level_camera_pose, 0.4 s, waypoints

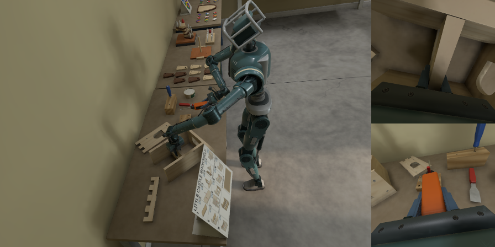R -95 1273 1531, -90 44 -9, -10 0 99, 42. L -277 1299 1101, 0 100 0, 81 0 59, 18. Base. Camera 1386, -12 68 72, 99 17 0
R476818633410544491490500599042 L431825525500600500581500559018 B500500500

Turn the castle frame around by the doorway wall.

R476818633410543491490500599032 L431813525500600500572500570000
